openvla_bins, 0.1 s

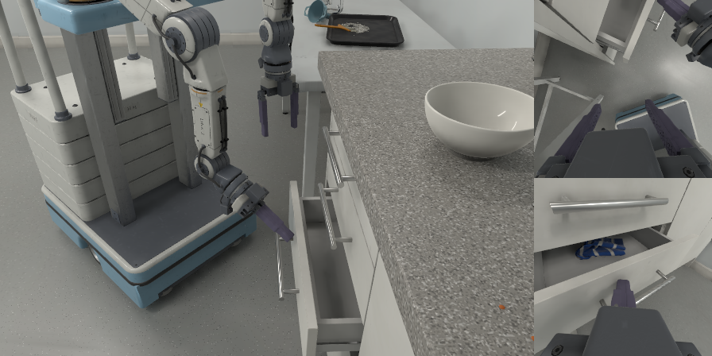R 46 130 987, 72 68 -11, -56 48 -68, 0. L 33 -132 1127, 5 85 52, -86 30 -41, 78. Camera 1226, -1 -82 -57

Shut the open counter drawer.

143 128 128 125 126 123 0 128 128 128 128 128 128 248
